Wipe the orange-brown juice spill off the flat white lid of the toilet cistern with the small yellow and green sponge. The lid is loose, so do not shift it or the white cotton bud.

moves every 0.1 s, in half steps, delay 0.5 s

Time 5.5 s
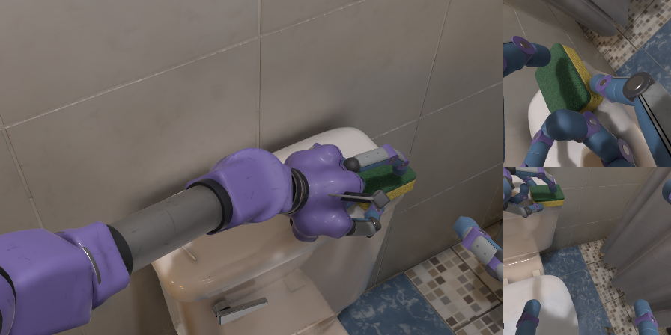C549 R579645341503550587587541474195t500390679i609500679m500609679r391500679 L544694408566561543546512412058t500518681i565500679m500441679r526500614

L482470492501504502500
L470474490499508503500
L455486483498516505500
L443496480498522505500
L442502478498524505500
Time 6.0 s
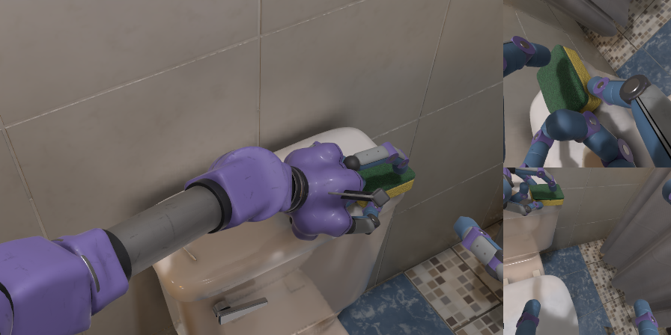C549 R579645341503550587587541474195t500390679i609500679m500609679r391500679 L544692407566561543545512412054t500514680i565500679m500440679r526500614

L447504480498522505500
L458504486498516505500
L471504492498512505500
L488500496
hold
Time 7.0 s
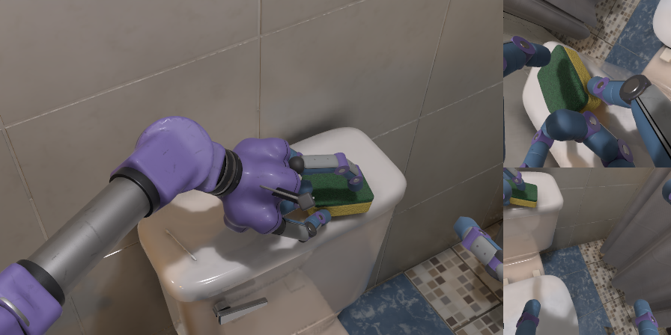C549 R579645341503550587587541474195t500390679i609500679m500609679r391500679 L525689399569568525522513403054t500514680i565500679m500440679r526500614

L489528494
L484522491
L475514486
L467504481
L457504478
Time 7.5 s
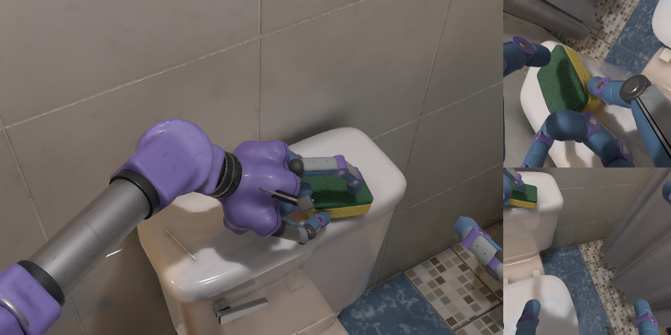C549 R579645341503550587587541474195t500390679i609500679m500609679r391500679 L525690399569568524522512403054t500514680i565500679m500440679r526500614

L452504482t500496498
L451504500t500495497
L453504518t500495497
L465502537
L480500547t500498499
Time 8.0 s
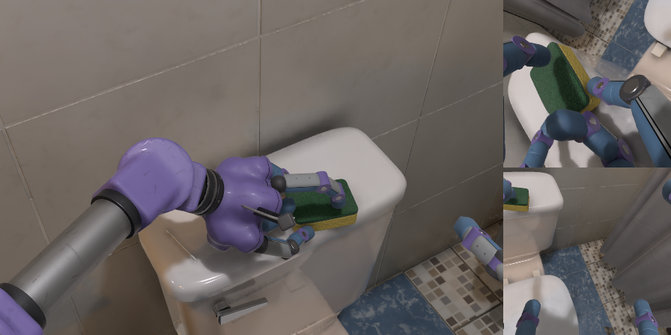C549 R579645341503550587587541474195t500390679i609500679m500609679r391500679 L518694396569568525522513403054t500514680i565500679m500440679r526500614

L502500549t500499500
L521500543t500501501
L535500536500500500500t500502501
L543500528t500502501
L547490520
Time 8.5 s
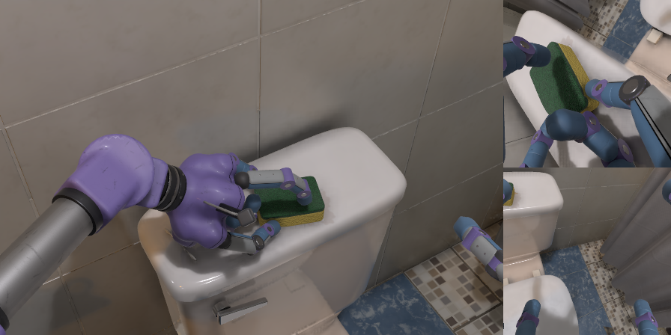C549 R579645341503550587587541474195t500390679i609500679m500609679r391500679 L508695398569568525522513403051t500511678i565500679m501440679r526500614

L547480511500496500500
L555474502501490497500t500498499
L564476492501486497500
L572482487503484497500
L574488486503482497500
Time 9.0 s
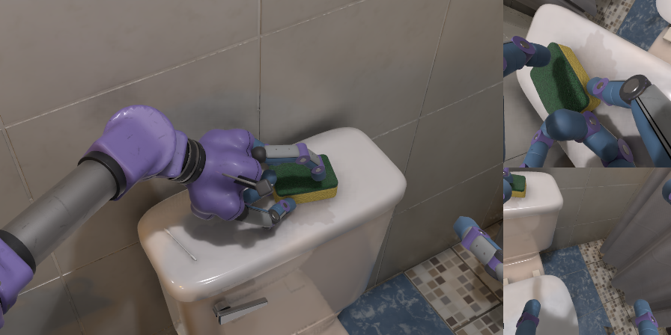C549 R579645341503550587587541473195t500390679i609500679m500609679r391500679 L515694410570568524522512403054t500514680i565500679m500440679r526500614

L560494489503484497500
L542494492501488497500
L520498496
hold
hold
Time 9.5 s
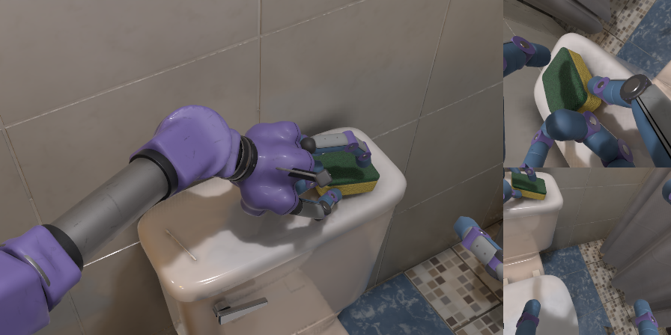C549 R579645341503550587587541473195t500390679i609500679m500609679r391500679 L531689409568566532532512406055t500515680i565500679m500440679r526500614

L497500499
hold
hold
hold
hold
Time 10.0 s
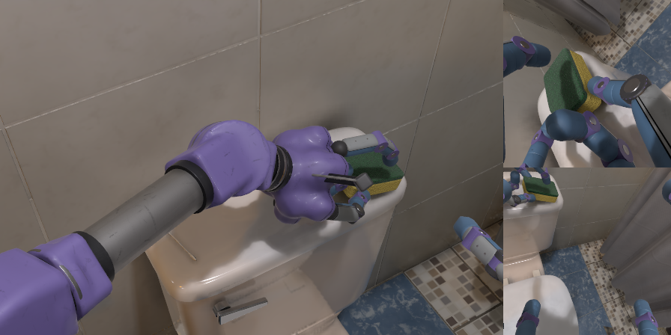C549 R579645341503550587587541474195t500390679i609500679m500609679r391500679 L539688408567565537539512409055t500515680i565500679m500440679r526500614

L506508500501498497500
L513514499501496497500
L514520497
L508518499500498500500
L504520499
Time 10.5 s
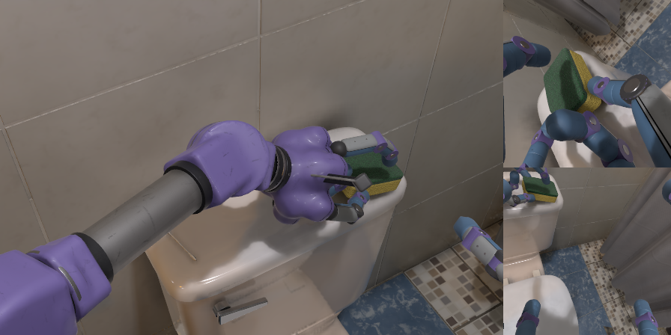C549 R579645341503550587587541474195t500390679i609500679m500609679r391500679 L539688408567565537539512409055t500515680i565500679m500440679r526500614

L502516499
L500512500
L498504501
hold
hold
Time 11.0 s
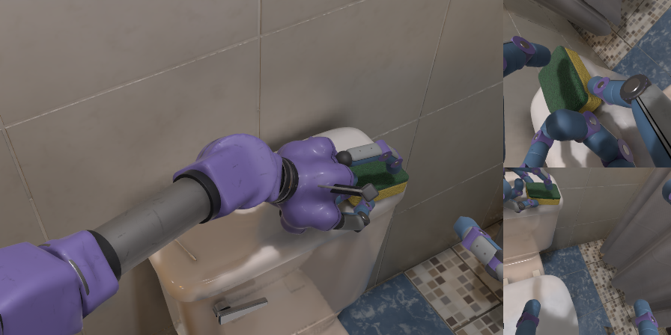C549 R579645341503550587587541473195t500390679i609500679m500609679r391500679 L541692407567564539541512410055t500515680i565500679m500440679r526500614

hold
Lt500509499m500488500
hold
Lt500509499
Lt500511499
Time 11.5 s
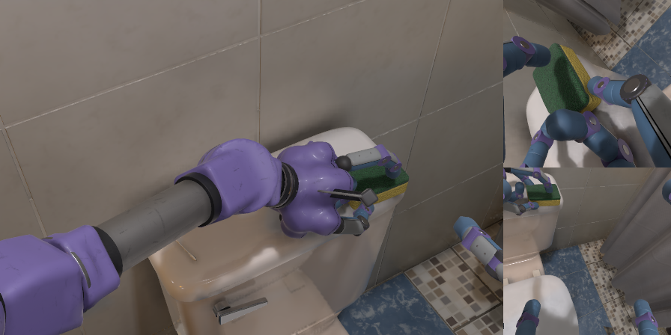C549 R579645341503550587587541474195t500390679i609500679m500609679r391500679 L541694407567564539541512410055t500515680i565500679m500440679r526500614

Lt500511500
hold
hold
hold
hold
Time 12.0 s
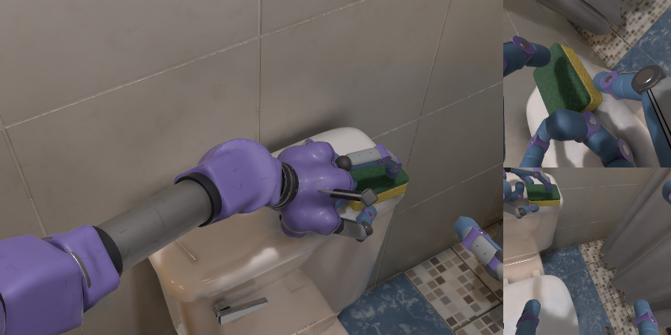C549 R579645341503550587587541474195t500390679i609500679m500609679r391500679 L541694407567564539541512410076t500525679i565500679m500429679r526500614

L495486498500502500500
L488470496500506500500
L478454494500508500500
L469442493500510500500
L457432489500512500500
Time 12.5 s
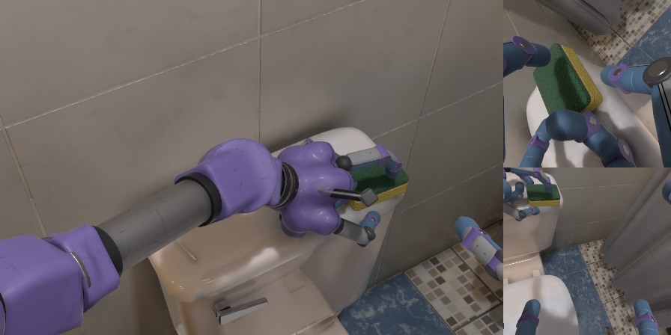C549 R579645341503550587587541474195t500390679i609500679m500609679r391500679 L541694407567564539541512410086t500534679i565500679m500428679r526500614

L447426486500514500500
L443424486500514500500
L444424488499512498500
L449430490499512498500
L456442492500510500500
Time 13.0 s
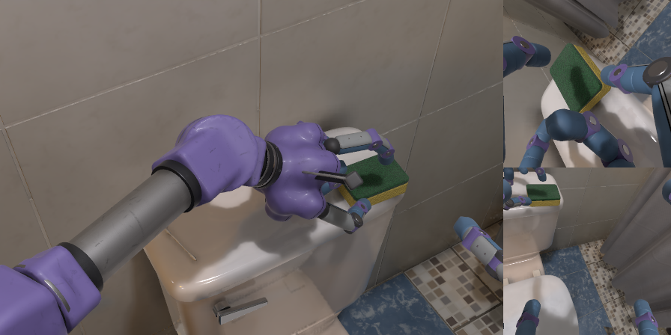C549 R579645341503550587587541474195t500390679i609500679m500609679r391500679 L536683406569564534535512407086t500534679i565500679m500428679r526500614

L467458493498508501500
L481472495497506499500
L491486499
hold
L500500500
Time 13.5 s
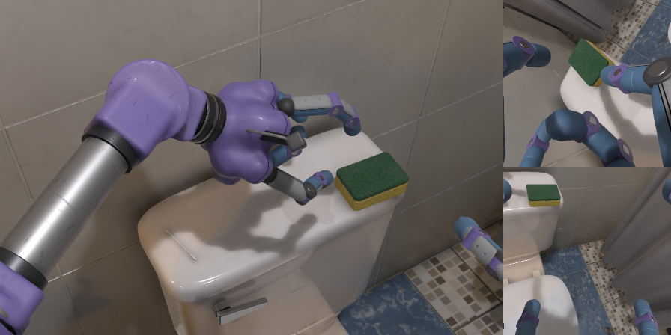C549 R579645341503550587587541474195t500390679i609500679m500609679r391500679 L522665402572564528525513404086t500534679i565500679m500428679r526500614

hold
Lt500516500i485500500m500521500r487500525
Lt500526500i497500500m500509500r440500559
Lt500532500i512500500m500493499r410500557
Lt500534500i529500500m500474499r407500536
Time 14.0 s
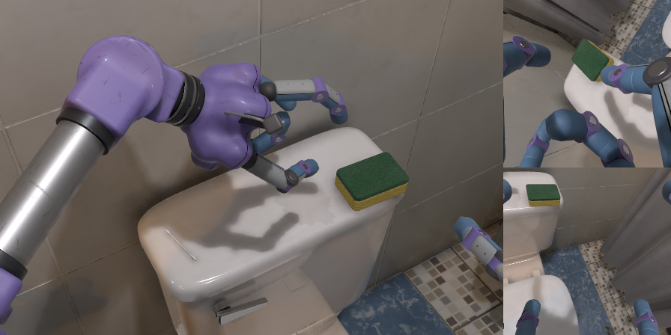C549 R579645341503550587587541474195t500390679i609500679m500609679r391500679 L517658401573564524522512403086t500534679i565500679m500428679r526500614

Lt500535500i535500499m500470499r433500512
Lt500538499i536500499m500468500r450500501
Lt500524500m500479501r472500500
Li513500500r485500499
Lt500504500i504500500m500492500r490500499
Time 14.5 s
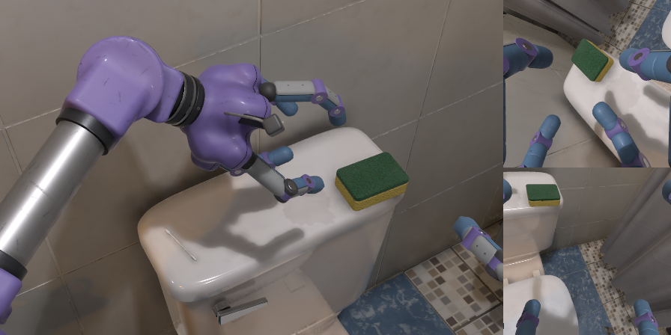C549 R579645341503550587587541474195t500390679i609500679m500609679r391500679 L517658401573564524522512403114t500565679i567500679m500432679r460500675

Lm500495499r494500499
Lt500503499
hold
Lt500499500m500499500
Lt500499500
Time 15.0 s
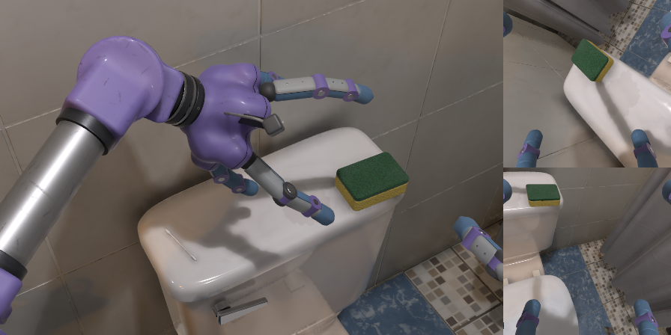C549 R579645341503550587587541474195t500390679i609500679m500609679r391500679 L517658401573564524522512403192t500607680i609500679m500396680r396500680

hold
hold
hold
hold
hold
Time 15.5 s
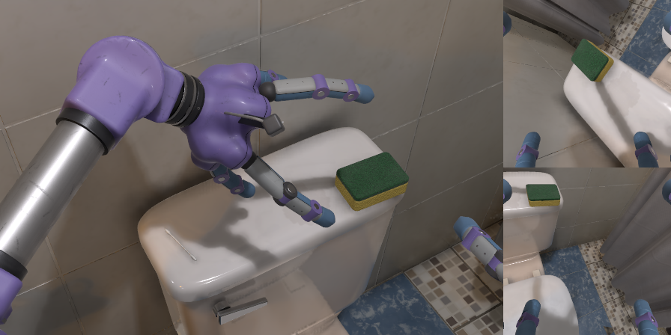C549 R579645341503550587587541474195t500390679i609500679m500609679r391500679 L517658401573564524522512403195t500610679i610500679m500390679r391500679

hold
hold
hold
hold
hold
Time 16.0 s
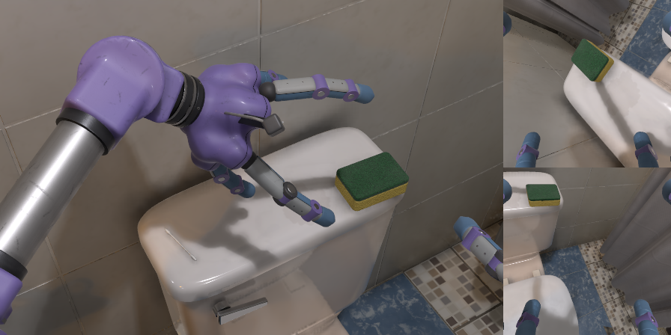C549 R579645341503550587587541474195t500390679i609500679m500609679r391500679 L517658401573564524522512403195t500610679i610500679m500390679r391500679

hold
hold
hold
hold
hold
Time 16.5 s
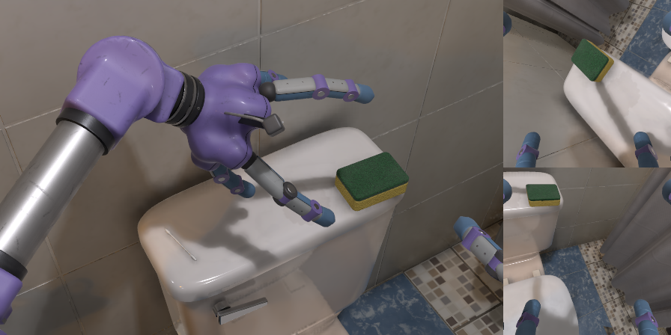C549 R579645341503550587587541474195t500390679i609500679m500609679r391500679 L517658401573564524522512403195t500610679i610500679m500390679r391500679

done
